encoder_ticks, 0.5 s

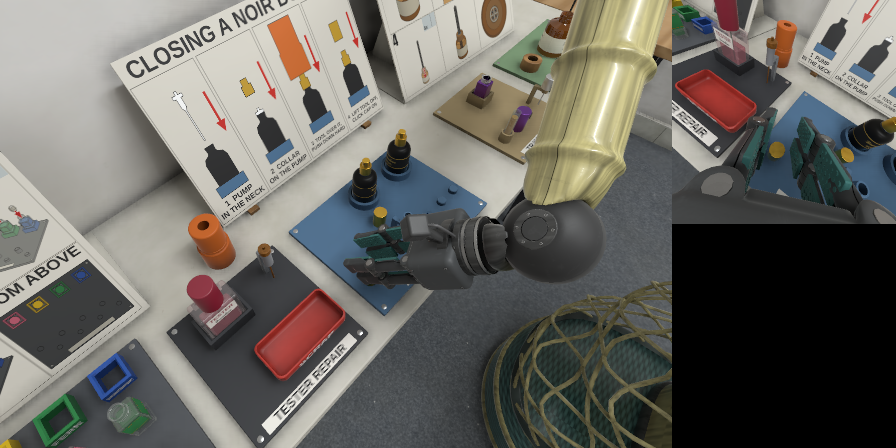R joints 118 -8 69 111 58 71 115, 602 342 65, 72 22 -66, 29 -96 0, 30. Torso joints 485. Base. Camera 478 563 524, 35 -43 -83, -79 -62 -2
3391,1960,2834,3307,2706,2850,3351,30,485,0,0,2048

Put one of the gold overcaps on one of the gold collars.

3372,1950,2817,3307,2681,2852,3372,30,485,0,0,2048
